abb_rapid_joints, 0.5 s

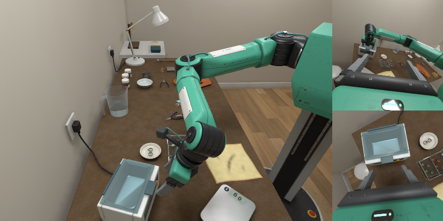R joints 81 34 -84 81 -124 98 107, 725 -291 985, 21 -40 -89, -88 -47 0, 80. L joints 32 15 -15 137 -111 77 9, 456 23 1205, 31 -93 -19, -91 -35 22, 110. Torso joints 669. Camera 997 -51 1498, -61 -54 -59, -67 74 2
T_ROB_R: MoveAbsJ [80.7,34.5,-83.5,81.3,-123.7,98.4,106.6], vmax, fine, tool0;
T_ROB_R: g_MoveTo 80.0;
T_ROB_L: MoveAbsJ [32.4,15.0,-14.6,137.3,-110.8,77.3,8.6], vmax, fine, tool0;
T_ROB_L: g_MoveTo 110.0;
Set_torso [669.4];

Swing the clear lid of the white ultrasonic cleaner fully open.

T_ROB_R: MoveAbsJ [80.2,34.8,-83.5,81.3,-124.0,97.7,106.4], vmax, fine, tool0;
T_ROB_L: MoveAbsJ [32.4,15.0,-14.6,137.2,-110.8,77.3,8.5], vmax, fine, tool0;
